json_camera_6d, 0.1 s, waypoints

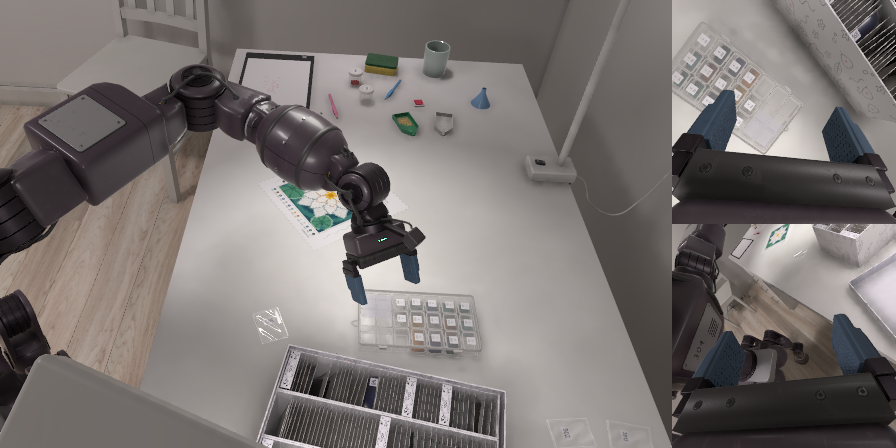R -450 355 502, 42 -35 83, 73 68 -8, 94. L 84 104 1006, 23 95 23, -88 30 -36, 94. Camera 929, 5 -71 -70
{"right": {"position": [-0.450, 0.355, 0.502], "rotation": [0.540, -0.641, -0.545, 0.727, 0.681, -0.080], "gripper": 0.094}, "left": {"position": [0.084, 0.104, 1.006], "rotation": [0.409, 0.125, -0.904, -0.884, 0.300, -0.359], "gripper": 0.094}}

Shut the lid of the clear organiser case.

{"right": {"position": [-0.449, 0.356, 0.503], "rotation": [0.541, -0.640, -0.546, 0.727, 0.682, -0.079], "gripper": 0.094}, "left": {"position": [0.084, 0.106, 1.006], "rotation": [0.407, 0.140, -0.903, -0.886, 0.303, -0.352], "gripper": 0.093}}
